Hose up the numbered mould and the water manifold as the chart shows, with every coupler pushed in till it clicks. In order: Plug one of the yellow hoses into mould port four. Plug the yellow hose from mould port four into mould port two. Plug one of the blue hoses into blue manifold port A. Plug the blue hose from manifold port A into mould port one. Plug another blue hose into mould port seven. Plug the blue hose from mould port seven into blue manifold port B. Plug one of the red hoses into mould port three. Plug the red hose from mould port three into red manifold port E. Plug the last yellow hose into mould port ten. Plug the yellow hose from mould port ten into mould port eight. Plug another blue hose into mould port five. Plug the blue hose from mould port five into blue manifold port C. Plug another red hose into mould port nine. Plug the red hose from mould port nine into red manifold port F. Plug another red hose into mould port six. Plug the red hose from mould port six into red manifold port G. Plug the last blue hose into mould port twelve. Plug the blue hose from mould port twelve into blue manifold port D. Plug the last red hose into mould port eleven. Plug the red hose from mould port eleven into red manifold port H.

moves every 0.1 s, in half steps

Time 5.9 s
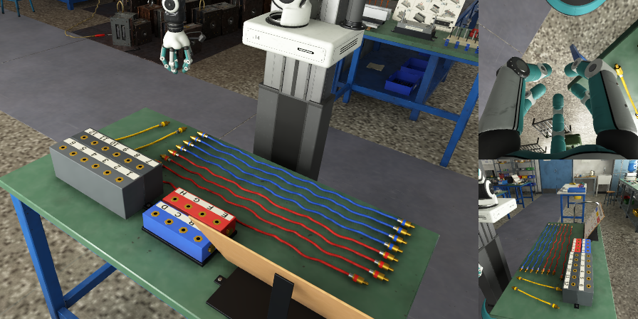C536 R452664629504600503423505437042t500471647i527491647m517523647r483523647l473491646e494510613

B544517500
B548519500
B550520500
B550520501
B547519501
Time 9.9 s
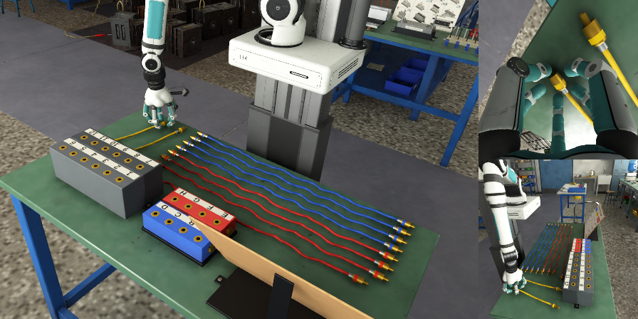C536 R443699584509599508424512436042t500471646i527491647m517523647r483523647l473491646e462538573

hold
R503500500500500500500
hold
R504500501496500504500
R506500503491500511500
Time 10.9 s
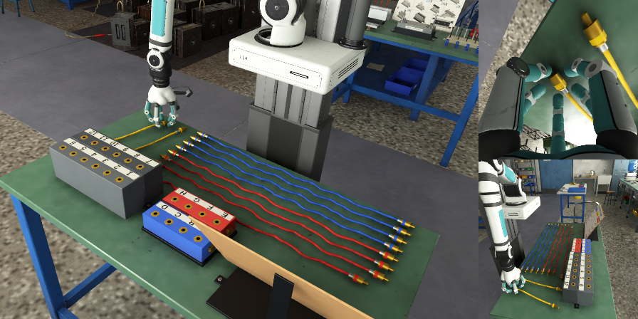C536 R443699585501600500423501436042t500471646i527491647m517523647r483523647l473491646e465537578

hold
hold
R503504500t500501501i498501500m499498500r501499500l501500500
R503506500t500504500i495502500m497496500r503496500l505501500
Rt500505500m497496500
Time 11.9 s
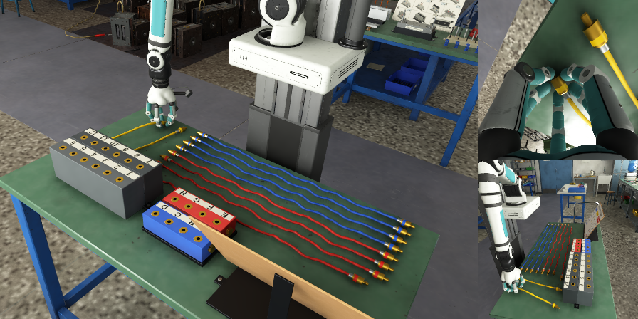C536 R443699585503600502423504436029t500479647i518494647m514519648r486518648l482494647e464537577

R500500497517500478500t500506500i494502500l505502500
R497498497526500469500t500501499i494502499l505502500
R496498496530500465500i499500499l506502500
R496498496533500462500t500504498i496501498m498497498r502497498l502500498
R496498496534500461500r502497499l502500498
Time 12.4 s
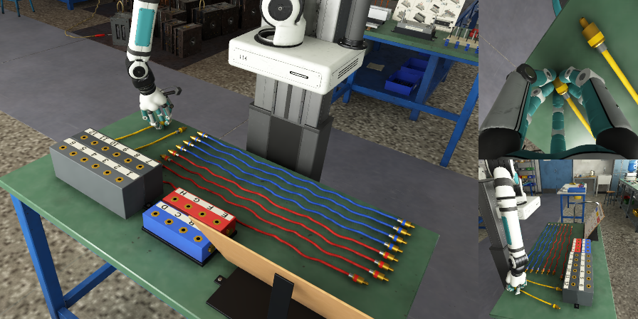C536 R442699584530592525429539441029t500482647i515496648m514519647r486519647l486496648e457544565

R494498494534498461500
R494498494533498462500r502498499
R496498496533500462500
R499498496533500459500
R499496496533500459500m499499500
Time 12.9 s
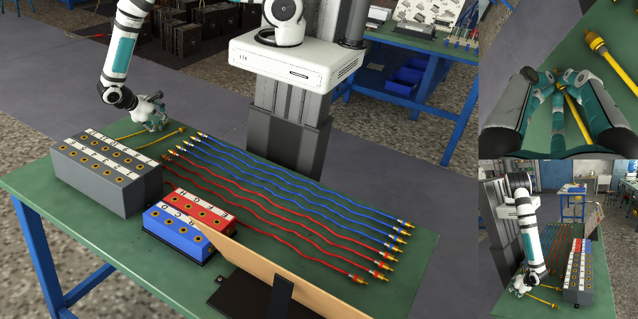C536 R441697584559563550452577459023t500485646i511497646m513517646r487518646l487496646e451566553

R500494497524500473500
hold
R504498501501500499500
hold
R503502500
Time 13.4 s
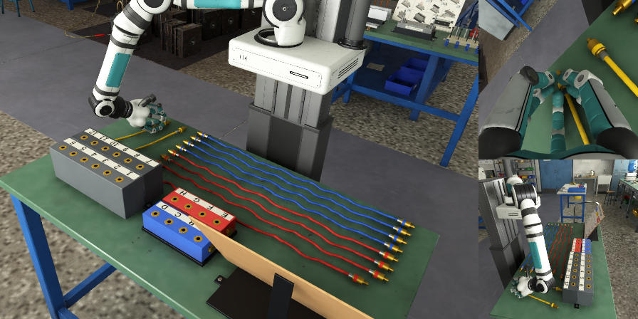C536 R441696583566550556462587468022t500486646i511497646m513517646r487517646l487496646e450575550

hold
hold
R503498500500500500500
Rt500501501i499500501m499499501r501499501l501500501
Rt500503501i496501501m498497501r502497501l504501501
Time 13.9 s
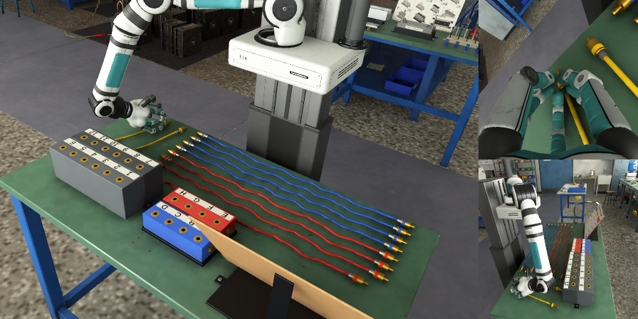C536 R441696583566550556462587468022t500486646i511497646m512517646r487517646l487496646e450575550

Rt500504500i496501500m497497500
Rt500505500i493502502m496495500r503496500l506502500
Rt500506499i493502501m496495499r504495499l508503501
Ri494501500m497495500
Rt500507499m497495500r503496500
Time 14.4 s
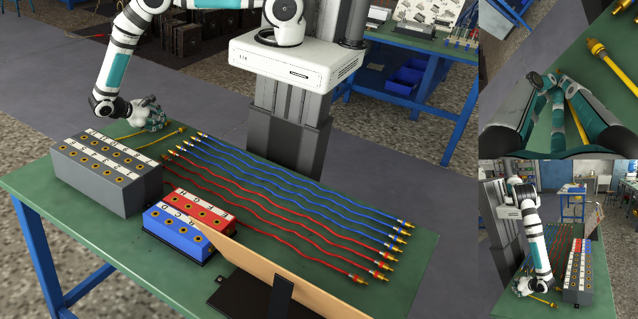C536 R441696583566550556462587468011t500489648i507499651m508512647r491512647l491498650e450575550

Rm497494500r503496500
Rt500507498m496493499r503495500
Rm494491500r504494499
Rr505493500
Rt500506497i495501498r506492500l506501498
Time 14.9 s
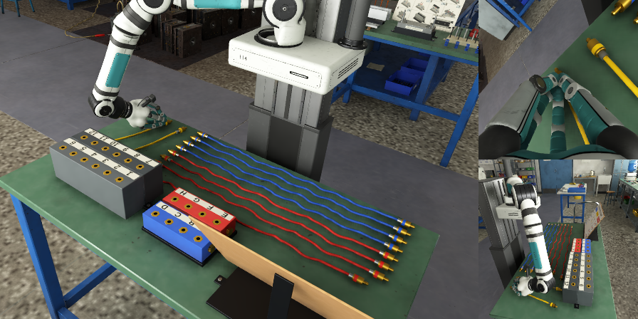C536 R441696583566550556462587468007t500490649i508498651m506510652r493510649l491498651e450575550

Rt500509495i490503495m493490493r505493494l510503495
Ri491503496m493490494r505494494
Rt500509495i491504495m492490494l510504495
Ri491504495r506493494l510504495
Rm492489494r506493495
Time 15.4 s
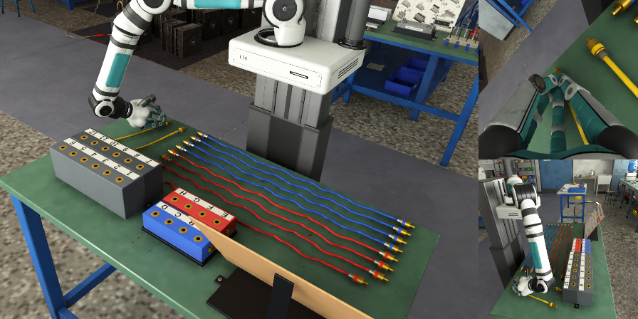C536 R441696583566550556462587468006t500490649i508498651m506510652r494509649l492498651e450575550

Rm492489494l509504495
Rt500507495i492503496m491489494
Rt500502497i498501498m495494496r503497497l503502498
Rt500489499i511497499m502505496r497506498l490498499
Rt500482499i522494498m507512497r493513498l483496496
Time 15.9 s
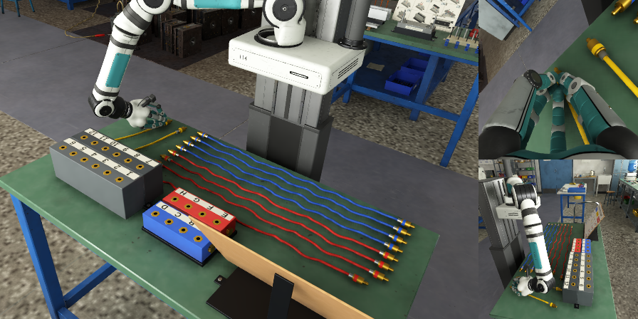C536 R441696583566550556462587468012t500484648i511497650m506511650r492511647l489497650e450575550

Rt500484498i522494497m508514496r493513499l478494498
Rt500489499i516495498m508512498r493512501l484495498
Ri507498498m506508498r494508500
Rm504504499r496505500
Ri500499500m504504501r496505501l500499500
Rm505504501r496505502
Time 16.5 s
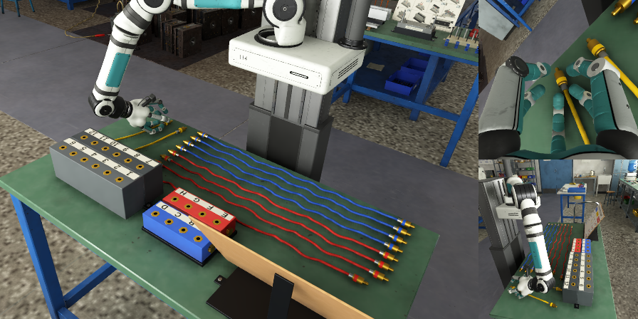C536 R441696583566550556462587468039t500470647i529492646m514521645r485521645l471492647e450575550

R503502500499500501500t500501500i499500500r495505502
R504498501493500510500i499500500m504505502
R506494503483500520500i499500500m504505502r496505502
R506488503476500529500i499500500r497505502l501499500
R507484504471500534500i499500500m499500500r501500500
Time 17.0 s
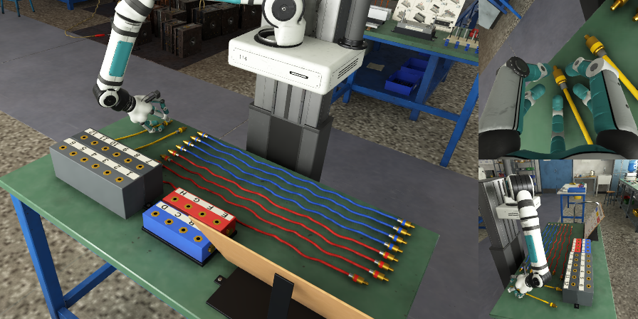C536 R441695583559564549451577459047t500471646i528491647m520526647r480526647l472491647e451563553

R507484504471500534500m498498499r503498499
R507486504471502534500m497498499r503497499
R507486504471502536500m498498500
R507486504471500536500m499499500
R507486504470500535500
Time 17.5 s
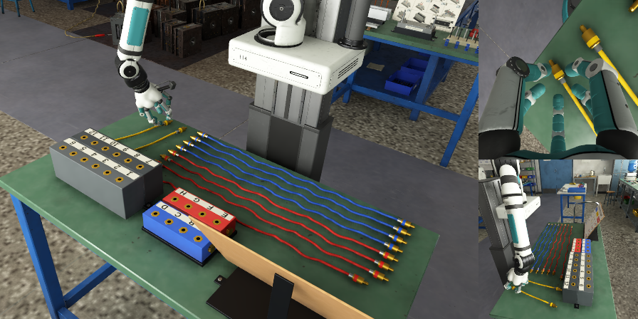C536 R442692584533590528431543442043t500471646i528491647m517524647r483524647l473491647e459540562

R507488504470500535500
R507490504474500531500
R507492504478500524500
R504494504487500515500
R503498503
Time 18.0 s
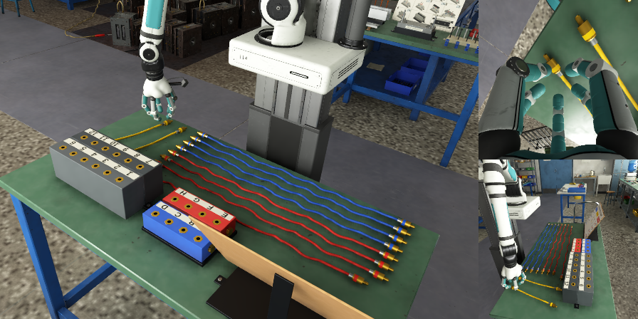C536 R442690584509599508424513436043t500471646i528491647m517524647r483524647l473491647e466530572

hold
hold
R510512507499498499500
R515522513499496499500
R514526512
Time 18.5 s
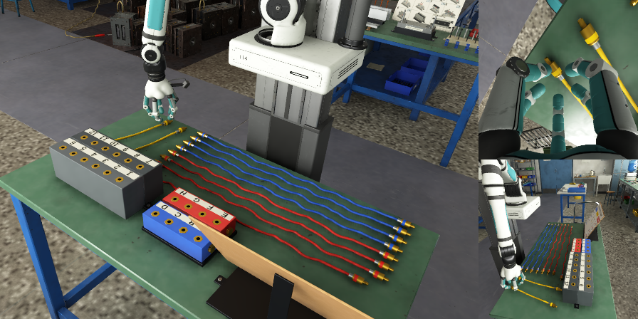C536 R443692585510599507425512435043t500471646i528491647m517524647r483524647l473491647e466532573

R508524506
R504520501
R504516501
R503512503
R503510503
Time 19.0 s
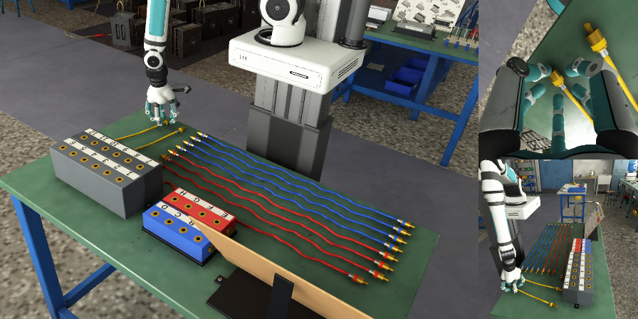C536 R444697586510599508425512435043t500471646i528491647m517524647r483524647l473491647e464536575

R504510501
R504508501
R503506503
R503506503
hold
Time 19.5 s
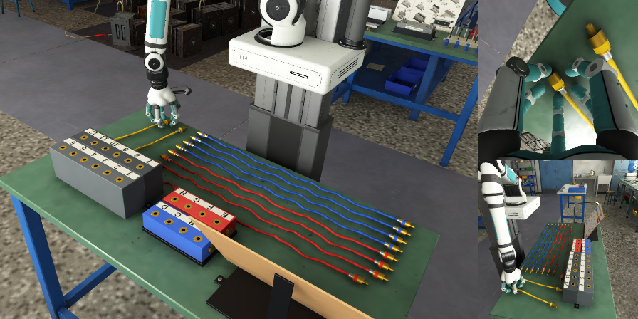C536 R445699586510599508425512435043t500471646i528491647m517524647r483524647l473491647e463538575

hold
hold
hold
R503502500t500503500i497501500m498497500r502497500l504502500
R503504500t500505500i495501500m497496500r503496500l506502500
R503504500500500500500m497496500r503496500
